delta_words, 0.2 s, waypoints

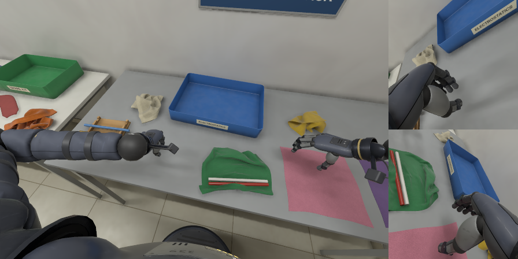R 408 509 267, -5 100 6, -68 -8 73, 80, tips 15 0 124, 21 94 125, 4 94 125, -12 95 121, -28 95 107. L -137 545 322, 0 100 1, -8 1 -100, 21, tips 15 -29 124, 21 -65 126, 4 -65 126, -13 -65 121, -28 -67 109. Base. Head 10 52. Camera 642, 0 79 61, 100 0 0

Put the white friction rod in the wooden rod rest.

R right 0 open 1t500500500i500500500m500500500r500500500 L right 44 down 1 near 10 tipaway 0 close 1t500499500i500500500m500500500r500500500l500500500 B500500500 E500500
